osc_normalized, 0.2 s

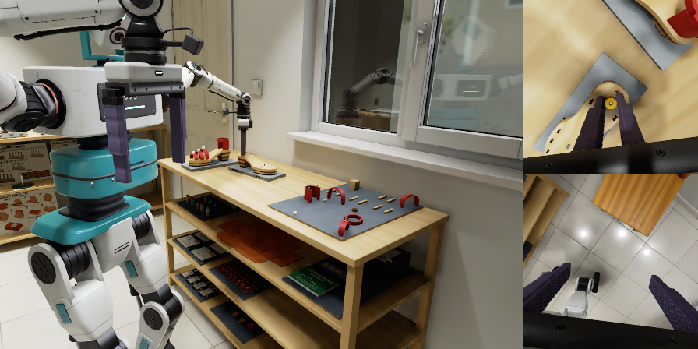R 459 -277 319, 0 0 -100, 0 -100 0, 128. L 84 788 94, 0 0 -100, -46 89 0, 19. Base. Camera 867 -733 472, -39 88 -28, 91 41 1

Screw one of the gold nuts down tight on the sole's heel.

[0.000, 0.000, 0.000, 0.000, 0.000, 0.000, -1.00, 0.000, 0.000, 0.000, 0.000, 0.000, 0.000, 1.00, 0.000, 0.000, 0.000]
